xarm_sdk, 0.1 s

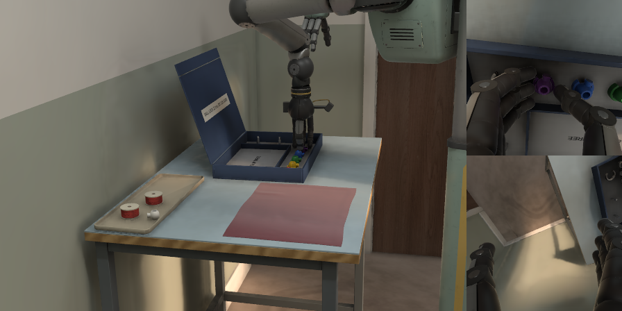R 514 -319 298, 0 0 -100, 0 100 0, 126, tips 0 -75 145, 23 74 147, 0 74 147, -23 74 147. L 416 -35 30, -1 0 -100, -38 93 0, 23, tips 0 21 145, 23 -19 146, 0 -20 146, -23 -19 146. Base. Camera -499 1568 535, 57 -78 -28, -81 -58 -4
right.set_servo_cartesian([514.2, -319.0, 298.1, 179.9, -0.1, -180.0])
right.set_gripper_position(850)
right.move_thumb(0.0, -75.3, 145.1)
right.move_index(23.0, 73.7, 146.7)
right.move_middle(0.0, 73.7, 146.7)
right.move_ring(-23.0, 73.7, 146.7)
left.set_servo_cartesian([416.4, -35.0, 29.5, 179.9, -0.3, -157.7])
left.set_gripper_position(155)
left.move_thumb(0.0, 21.1, 144.6)
left.move_index(23.0, -19.1, 146.4)
left.move_middle(0.0, -19.6, 146.2)
left.move_ring(-23.0, -19.0, 146.0)
base.move(0.0, 0.0, 0.0)

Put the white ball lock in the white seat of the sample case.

right.set_servo_cartesian([514.3, -319.0, 298.1, 179.9, -0.1, -180.0])
right.move_index(23.0, 73.6, 146.8)
right.move_middle(0.0, 73.6, 146.8)
right.move_ring(-23.0, 73.6, 146.8)
left.set_servo_cartesian([416.5, -34.0, 49.7, 179.9, -0.3, -157.7])
left.set_gripper_position(167)
left.move_thumb(0.0, 22.1, 144.6)
left.move_index(23.0, -20.1, 146.3)
left.move_middle(0.0, -20.5, 146.1)
left.move_ring(-23.0, -19.9, 145.9)
